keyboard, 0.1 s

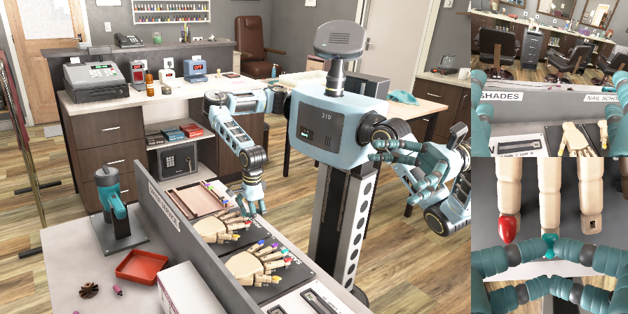R 59 678 976, 0 100 -1, -46 1 89, 4, tips 19 -9 109, 19 11 109, -19 5 107, -19 -6 107. L 321 309 607, -96 7 -26, -27 -24 93, 112, tips 19 66 131, 19 -66 131, -19 -66 131, -19 66 131. Base. Camera 704, 1 42 91, 100 -1 0

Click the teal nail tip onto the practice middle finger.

R> f3 x4
